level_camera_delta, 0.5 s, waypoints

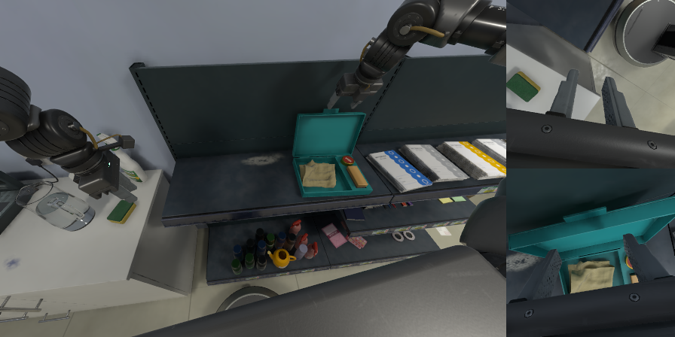R 321 304 574, -2 90 43, 100 0 5, 76. L -334 391 255, 13 99 6, 44 0 -90, 30. Base. Head -13 49. Camera 577, 0 75 66, 100 0 0

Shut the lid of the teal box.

R496542550501500500500 L501500500 B500500500
